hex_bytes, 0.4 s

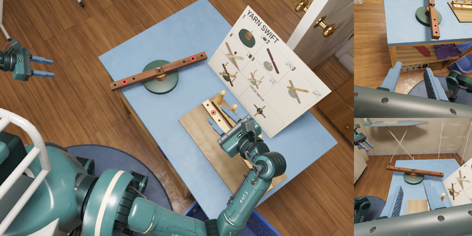R 121 759 276, -51 40 76, 77 -19 61, 42. L -478 917 524, 72 67 19, 25 1 -97, 45. Base. Camera 1074, 0 94 34, 100 0 0

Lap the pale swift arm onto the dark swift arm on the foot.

3C691D72F8156039379F1800800800800800800961800800800
